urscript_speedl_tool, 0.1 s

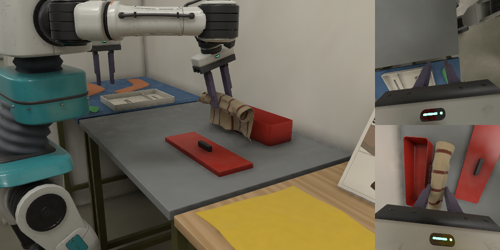R 107 284 1133, 22 97 13, -84 25 -48, 44. L -321 266 1397, 0 100 0, -89 0 -46, 40. Base. Camera 408, 0 31 95, 100 1 0

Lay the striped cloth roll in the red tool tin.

speedl(in_tool([0.000, 0.000, 0.000, 0.00, 0.00, 0.00]), a=5) # right
rq_move(179) # right
speedl(in_tool([0.000, 0.000, 0.000, 0.00, 0.00, 0.00]), a=5) # left
rq_move(175) # left
set_base([0.000, 0.000, 0.00])
